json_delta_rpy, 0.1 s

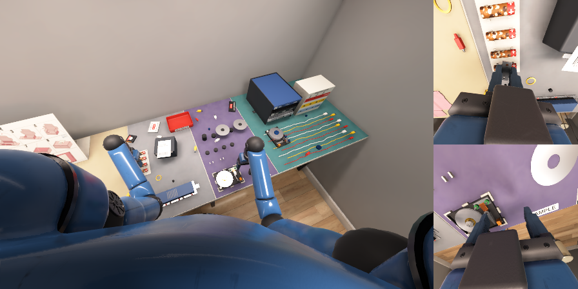R 440 -105 74, 0 0 -100, 26 -97 0, 77. L 367 494 72, 0 0 -100, 21 -98 0, 19. Base. Camera 98 10 821, 52 7 -85, 14 -99 0

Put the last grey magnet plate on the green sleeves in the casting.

{"right": {"position": {"x": 11.5, "y": -19.6, "z": 0.0}, "rotation": {"roll": 0.2, "pitch": -0.2, "yaw": -2.6}, "grip": 1.00}, "left": {"position": {"x": 3.5, "y": -23.6, "z": 0.1}, "rotation": {"roll": -0.1, "pitch": 0.0, "yaw": -3.2}, "grip": 0.11}}
